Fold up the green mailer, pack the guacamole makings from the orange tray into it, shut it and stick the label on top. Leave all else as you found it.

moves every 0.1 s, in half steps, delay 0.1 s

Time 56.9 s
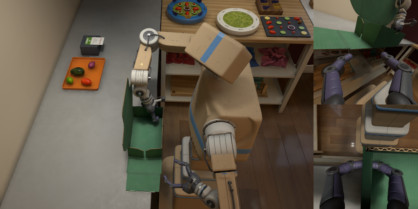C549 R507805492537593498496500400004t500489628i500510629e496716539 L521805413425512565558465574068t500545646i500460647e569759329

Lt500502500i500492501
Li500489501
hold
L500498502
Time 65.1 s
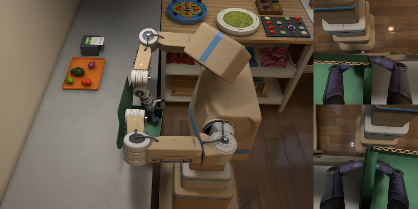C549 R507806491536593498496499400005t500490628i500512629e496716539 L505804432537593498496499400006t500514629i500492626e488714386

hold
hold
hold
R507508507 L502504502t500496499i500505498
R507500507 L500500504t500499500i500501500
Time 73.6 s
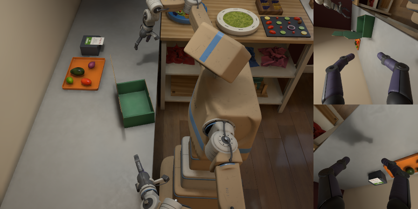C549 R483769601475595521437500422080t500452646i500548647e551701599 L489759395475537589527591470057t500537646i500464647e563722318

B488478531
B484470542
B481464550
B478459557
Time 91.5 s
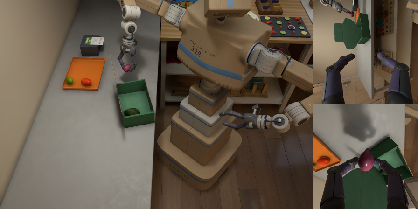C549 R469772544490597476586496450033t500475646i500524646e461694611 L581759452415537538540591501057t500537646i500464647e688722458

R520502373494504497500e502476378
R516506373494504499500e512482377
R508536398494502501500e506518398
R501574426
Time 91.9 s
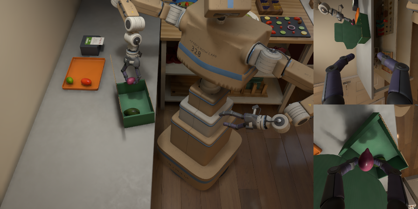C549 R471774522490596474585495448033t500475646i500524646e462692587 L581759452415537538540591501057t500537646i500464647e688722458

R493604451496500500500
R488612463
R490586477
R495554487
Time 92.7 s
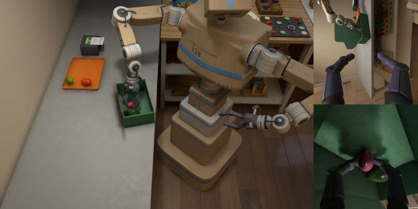C549 R470800510490596473585494448033t500475646i500525646e461708575 L581759452415537538540591501057t500537646i500464647e688722458

Rt500497500i500503500
Rt500495500i500505500
Rt500495500i500505500
hold
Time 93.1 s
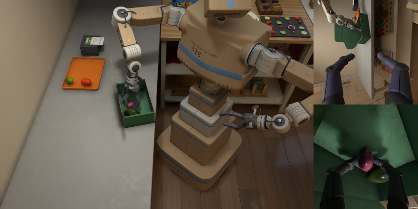C549 R470800510490596472585494448041t500471646i500528647e461709575 L581759452415537538540591501057t500537646i500464647e688722458

hold
R500496504
R501478508
R504452516
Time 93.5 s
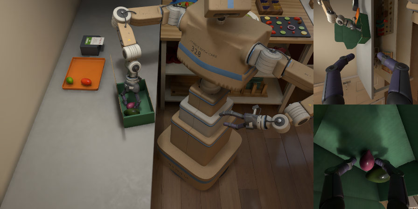C549 R470800510490596473585494448046t500469646i500531647e461708575 L581759452415537538540591501057t500537646i500464647e688722458

R510414525e503444526
R512388537t500496500i500504500e506426543
R511388557495500493500
R507412577487500487500t500496500
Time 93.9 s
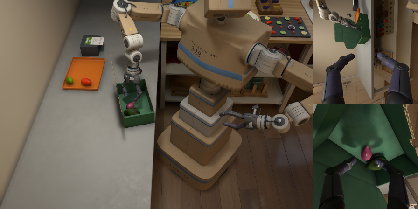C549 R472782515490595471585493448049t500467646i500533647e461696586 L581759452415537538540592501057t500537646i500464647e688722458

R500446604476498478500i500502500
R496478622467498471500t500499500e505568719
R497492634461498466500
R499496637461496464500
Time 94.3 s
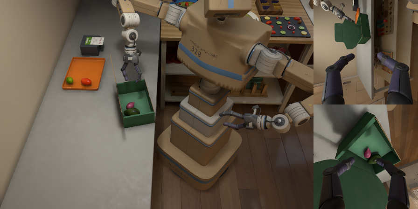C549 R472772540508587451581466453054t500464646i500535647e463707629 L580759452415537538540592501057t500537646i500464647e688722458

R496498630463492468500
R486498621466488475500
R462500583482470494500
R427502529504448524500
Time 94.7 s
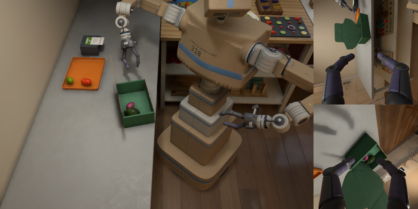C549 R470771562525571434576444468054t500464646i500535647e480726654 L581759452415537538540592501057t500537646i500464647e688722458

R402504493518432544500
R395504480523428552500e411416379
R397504480523428556500e434416375
R399502484523428556500
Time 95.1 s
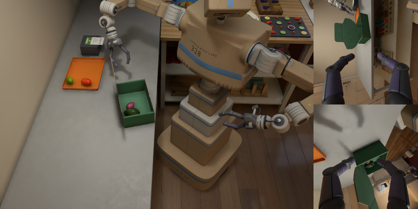C549 R448773561527587459596475511054t500464646i500535647e464710632 L580759452415537538541591501057t500537646i500464647e688722458

R399502484523428556500
R397504482523428558500
R397506482523428558500
R399506484523428558500
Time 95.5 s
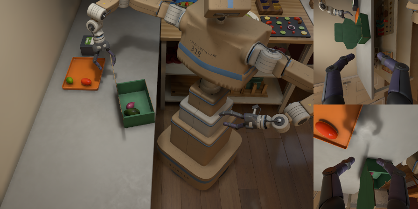C549 R429775559509597479585503552054t500464646i500535647e459699610 L580759452415537538540591501057t500537646i500464647e688722458

R403506487521430556500
R405506487521430554500
R427504491516448542500
R458500494508472525500
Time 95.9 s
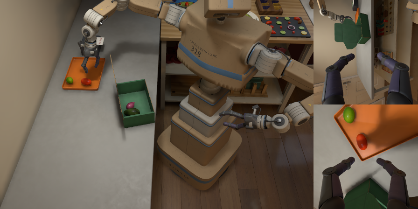C549 R408777556478597491543518588054t500464646i500535647e459698601 L581759452415537538540591501057t500537646i500464647e688722458

R486498499503490510500
hold
hold
R492532499t500499500i500501500e493528491
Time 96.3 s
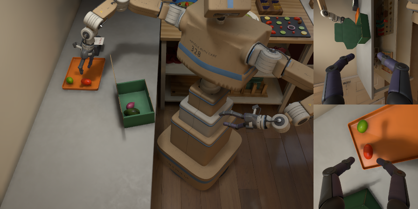C549 R406777555474596491538519590054t500464646i500535647e459698601 L581759452415537538540591501057t500537646i500464647e688722458

R484566498e487550485
R480584498e488554479
R482578496e492546479
R488566497
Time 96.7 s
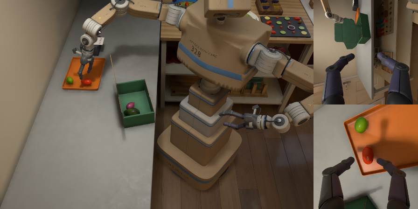C549 R402790555475596492538518591056t500463646i500536647e457707597 L580759452415537538540591501057t500537646i500464647e688722458

R492554499t500505500i500495500
R496526500
R500508502t500505500i500495500
Rt500505500i500495500
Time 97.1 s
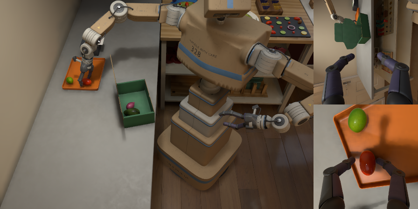C549 R401800554474596491538518590048t500467646i500532647e456712595 L580759452415537538540591501057t500537646i500464647e688722458

Rt500505500i500495500
Rt500505500i500495500
Rt500505500i500495500
Rt500505500i500495500
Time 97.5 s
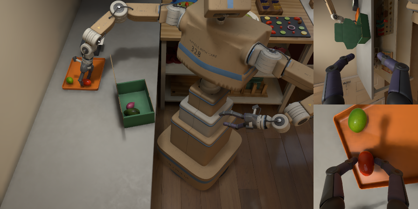C549 R401800554474596491538519590037t500474646i500527647e456712595 L581759452415537538540591501057t500537646i500464647e688722458

Rt500502499i500496499
Rt500505498i500491497
Rt500506498i500489497
Rt500507498
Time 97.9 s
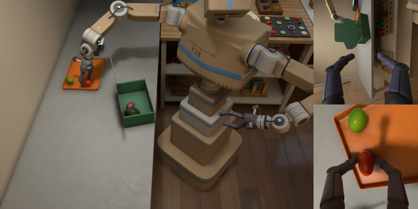C549 R401800554474596491538519590034t500474646i500525646e456712595 L581759452415537538540591501057t500537646i500464647e688722458

R502496502
R502484502
R502464502
R508426503
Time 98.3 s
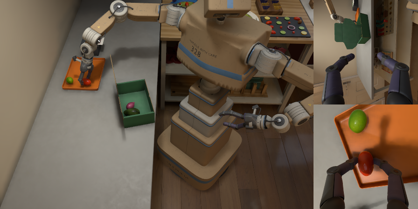C549 R401795554474596491538519590034t500475646i500525646e456710596 L580759452415537538540591501057t500537646i500464647e688722458

R514402505
R512422505
R506464505
R502488502
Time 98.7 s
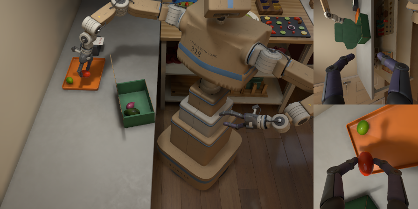C549 R402782555474596491538519590033t500475646i500525646e457703599 L581759452415537538540591501057t500537646i500464647e688722458

hold
hold
R502498502
R510496505
R549488517497508490500
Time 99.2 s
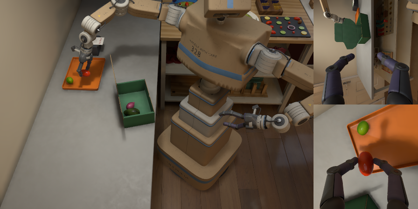C549 R404782555475596491539518590033t500475646i500525646e458703599 L580759452415537538540591501057t500537646i500464647e688722458

R591476531494516479500
R615470539492520475500
R621470542492520475500e515488576
R619472541495520473500e518490568
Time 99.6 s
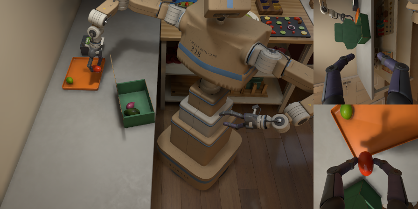C549 R424777562487598489552516584033t500475646i500525646e460701615 L581759452415537538540591501057t500537646i500464647e688722458

R623470542495522471500e522490568
R621472540495522471500e522500566
R621472540493522471500e528500569
R617474541493520473500e532502565
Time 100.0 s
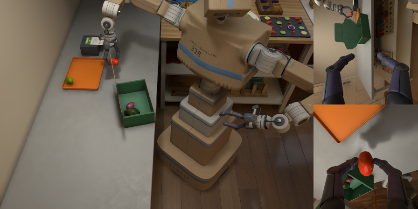C549 R452771571505599484568509573033t500475646i500525646e465701630 L580759452415537538540591501057t500537646i500464647e688722458

R613474533495520473500e531502557
R584486482495520487500e511486513
R556498423494522501500e486470454
R537506385493522509500e474450413
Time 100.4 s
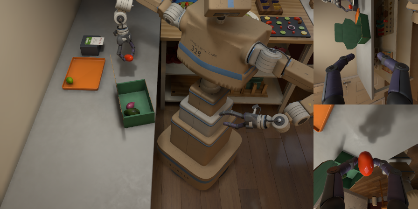C549 R466769566507598479577508563033t500475646i500525646e467698633 L581759452415537538540591501057t500537646i500464647e688722458

R534508375493522513500e470454389
R536508377491522513500
R536512377489522513500
R524538398491516509500
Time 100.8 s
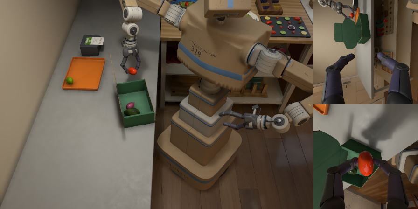C549 R472772541494597475585518550033t500475646i500525646e463689608 L581759452415537538540591501057t500537646i500464647e688722458

R511572423493510505500
R497600447
R490612461
R490590475498500502500
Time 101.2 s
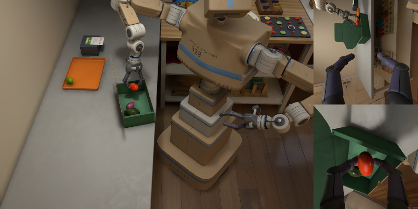C549 R472793527490596474587521545033t500475646i500525646e460697590 L581759452415537538541591501057t500537646i500464647e688722458

R495554487e490548477
R499526494
R500514498t500505499i500493499
Rt500502500i500497500
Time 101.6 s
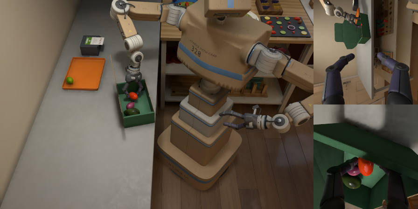C549 R472799525490596473586522545034t500475646i500525646e458704586 L581759452415537538540591501057t500537646i500464647e688722458

Rt500499500i500501500
Rt500497500i500503500
Rt500495500i500505500
Rt500495500i500505500
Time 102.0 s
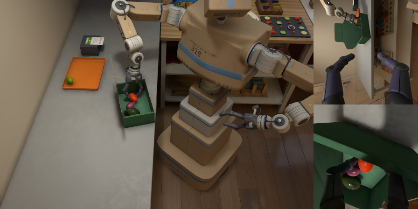C549 R472799525489596473586522545042t500470646i500529647e458704586 L581759452415537538540591501057t500537646i500464647e688722458

hold
hold
R500496504
R501478508
